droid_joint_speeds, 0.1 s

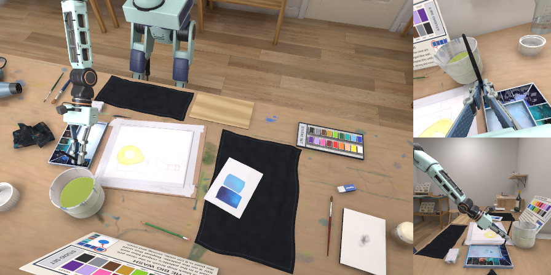R joints 10 59 16 85 6 -14 -22, 812 34 77, 78 10 -62, 12 -99 -1, 8. Torso joints 326. Base. Camera 1142 615 936, -52 -17 -84, -28 96 -2

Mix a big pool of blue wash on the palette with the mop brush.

[0.06, -0.06, 0.05, 0.16, -0.04, -0.09, 0.01, 1.00, 0.000, 0.000, 0.000, 0.00]
